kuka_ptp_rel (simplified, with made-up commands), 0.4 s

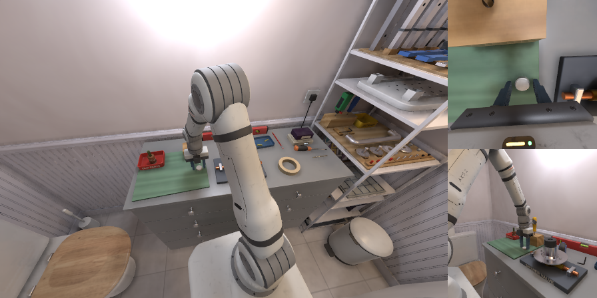R joints -14 29 114 0 37 18, 523 114 33, 0 0 -100, -6 -100 0, 45. Torso joints 510. Base. Camera 2 127 664, 68 -20 -70, -28 -96 0

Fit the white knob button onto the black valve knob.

PTP_REL {A1 0.03, A2 0.28, A3 0.03, A4 0.00, A5 -0.29, A6 0.21}
